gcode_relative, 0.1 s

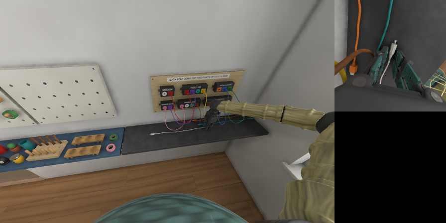R 718 -424 740, 8 1 -100, -99 -7 -8, 22. Base. Camera 134 -12 1438, 76 -10 -65, -13 -99 0

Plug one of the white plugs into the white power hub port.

G91 G1 X0.5 Y0.3 Z-0.3 A0.1 B-0.1 C0.0 S0.3
